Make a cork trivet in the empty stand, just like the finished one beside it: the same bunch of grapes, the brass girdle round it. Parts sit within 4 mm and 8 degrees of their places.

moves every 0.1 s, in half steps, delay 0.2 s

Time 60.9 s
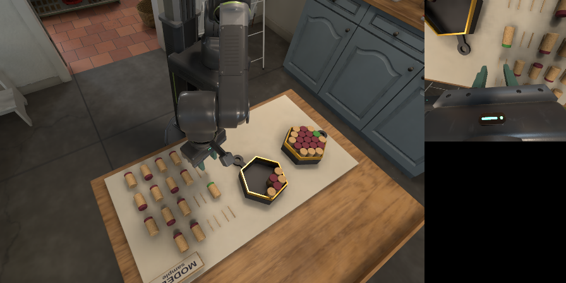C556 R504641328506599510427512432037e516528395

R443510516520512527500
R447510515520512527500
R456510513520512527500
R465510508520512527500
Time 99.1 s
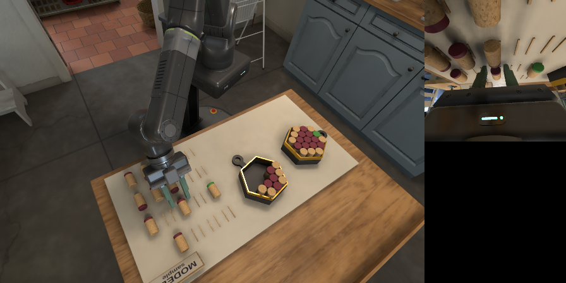C556 R489653303530582451585500553023e498535390

hold
hold
R500474502509508488500
R505450505516516475500
R533444516519518471500
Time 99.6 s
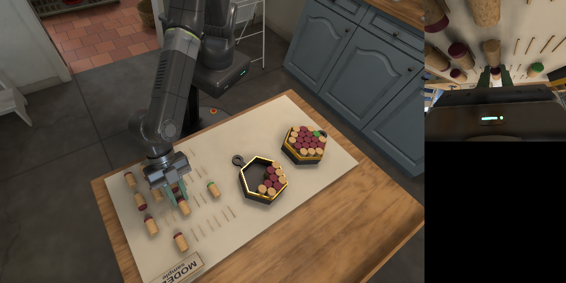C556 R489651303532582453586496550023e498534390

R566452525521518472500
R583458531522518474500
R583460533522516474500
R581462533522516474500
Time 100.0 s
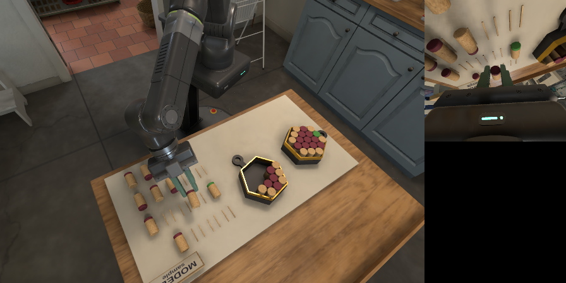C556 R501640308542581460589471535023e502529396

R579464532524518475500
R581464533524516475500
R581466533524516475500
R579468532526516477500
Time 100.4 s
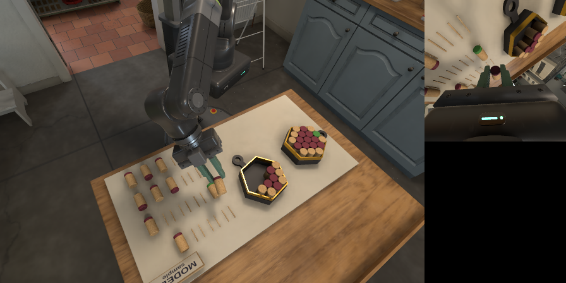C556 R519632315553579468585449516023e508523401

R577470532528516478500
R566480527529516480500
R548488521531520480500
R526492512546542478500
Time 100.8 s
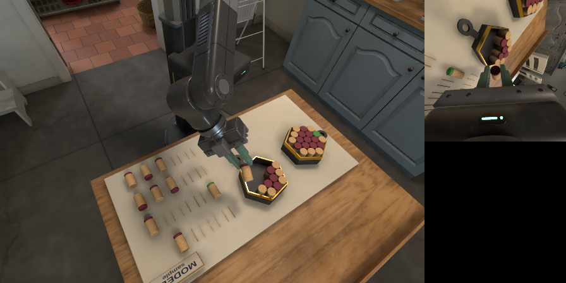C556 R535627321562575477576435493023e513521404

R507496506561566477500
R500498502568576479500
R500498502568578479500
R500498502568580479500
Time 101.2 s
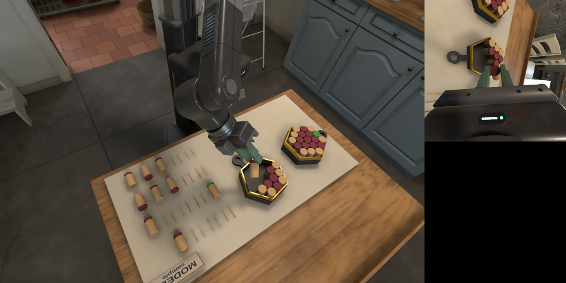C556 R538626322565573481550439438023e514521404

R500498502571580477500
R500498502571580477500
R500500502564574480500
R501500504540546489500
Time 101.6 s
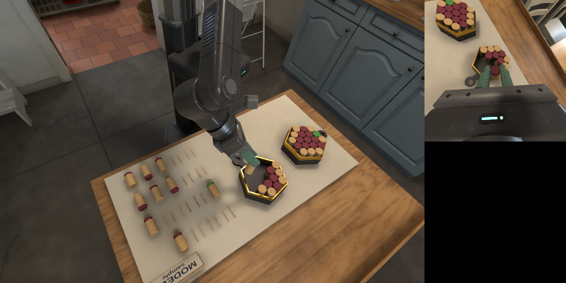C556 R538626322565573480491481402023e514521404

R502498502513516495500
R500498502502502498500
hold
R504500501498500498500
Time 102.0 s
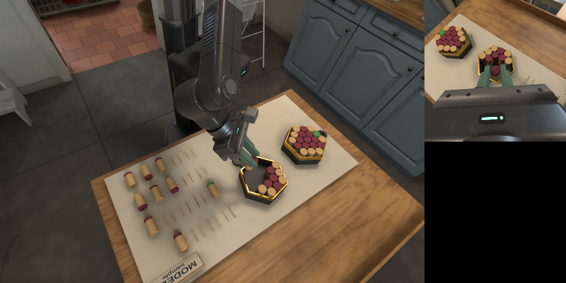C556 R538626322565573480471500404023e514521404

R524504495495500485500
R541510489490500471500
R541518489490500465500
R530524493490500465500
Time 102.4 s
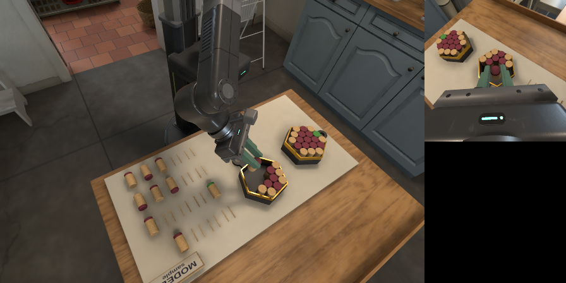C556 R544628320575562477471500404023e513523401

R517534498493500476500
R506542501
R503540503
R504534501
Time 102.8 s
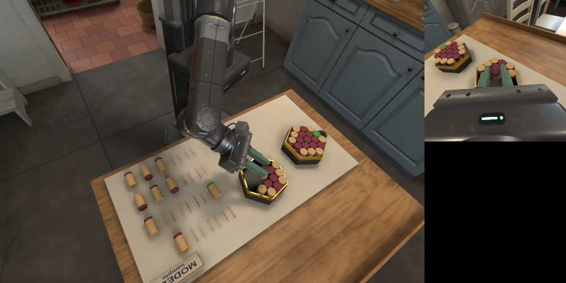C556 R547635319583550475471501404023e510531392

R504524501
R503516503500500500510
R502506502500500500508
hold
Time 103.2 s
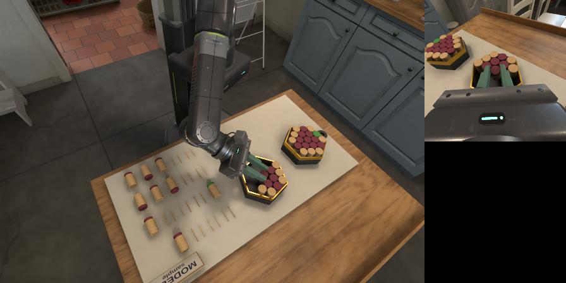C556 R548641319583550475471501404023e509534388

hold
hold
hold
hold
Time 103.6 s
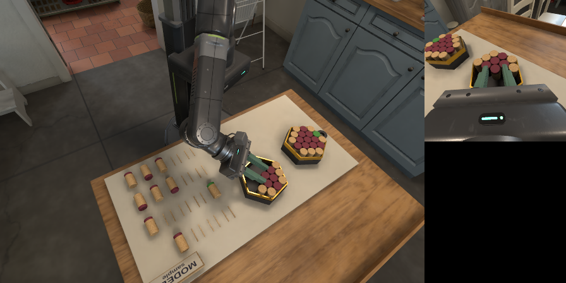C556 R548641319583550475471501404031e509535388

hold
R499482504508504512500
R495468503517510522506
R478472499520512527500
R456490496520512527500
R448498494520512527500
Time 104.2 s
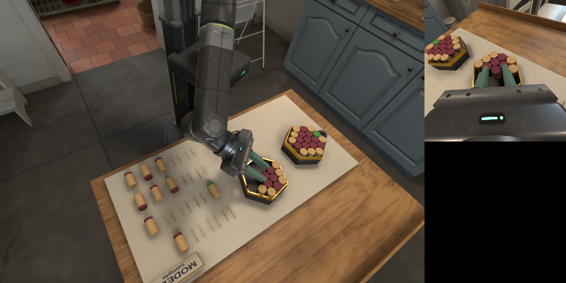C556 R546637319574563477465506407031e513529394

R450502495520514527500
R448502494519514527500
R446502494520512527500
R446504494520512527500
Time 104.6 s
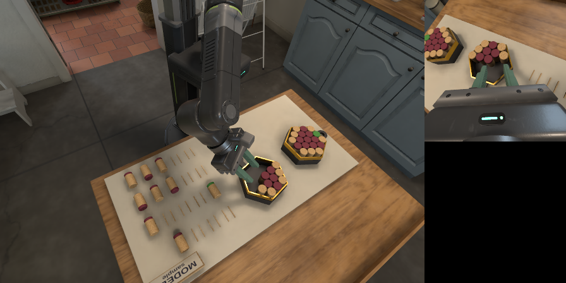C556 R534637317557580481454512412037e514526397

R446504494520512529500
R446504496520512529500
R446504494520512527500
R444506493520512527500
